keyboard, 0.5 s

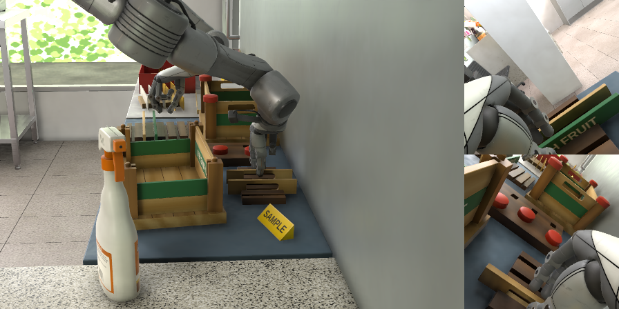R 67 492 1330, -1 100 7, -6 -7 100, 13, tips 16 36 134, 25 65 135, 6 65 135, -11 44 71. L -187 459 1726, -17 99 -2, 98 17 13, 13, tips 16 -36 134, 25 -65 136, 7 -65 135, -11 -44 71. Base. Camera 1336, 0 33 94, 100 -1 0

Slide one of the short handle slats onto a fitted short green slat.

R> f4 x1 index 0 -1 0
